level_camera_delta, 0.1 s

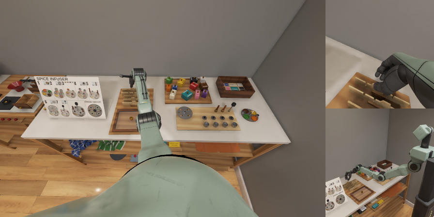R -247 680 760, -34 94 6, -4 -7 100, 16, tips 20 38 149, 31 73 150, 8 74 150, -13 48 80. Base. Head 11 53. Camera 785, 0 80 60, 100 0 0

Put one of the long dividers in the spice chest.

R501516501501500501499t500500500i500500500m500499500r500500500
